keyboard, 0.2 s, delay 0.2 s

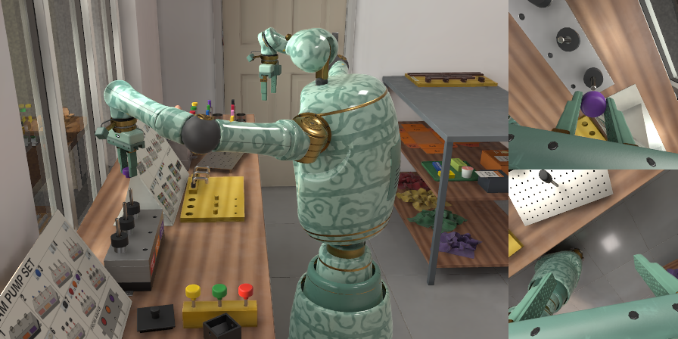R 56 554 2169, 0 100 0, 32 0 95, 110. L -350 587 1450, 1 100 0, -73 1 69, 31. Base. Camera 807, 0 37 93, 100 0 0

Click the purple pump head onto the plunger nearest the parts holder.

L> f12 x10
